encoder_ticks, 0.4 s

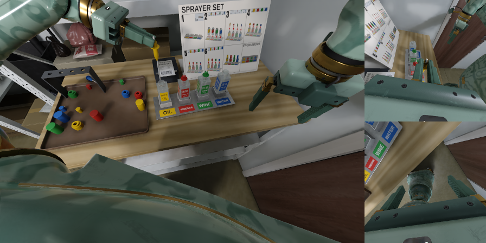R joints 120 43 -95 122 -107 109 -137, 398 -156 201, -1 0 -100, 0 -100 0, 110. L joints 78 75 -56 112 154 -65 -28, 475 218 277, 22 -88 -41, -96 -28 8, 12. Torso joints 279. Base. Head 18 60. Camera 154 21 457, 48 15 -87, 31 -95 0
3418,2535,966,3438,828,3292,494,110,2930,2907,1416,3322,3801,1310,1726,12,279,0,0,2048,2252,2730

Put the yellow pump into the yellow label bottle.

3419,2535,966,3438,828,3292,494,110,2900,2921,1422,3337,3804,1347,1672,0,279,0,0,2048,2252,2730
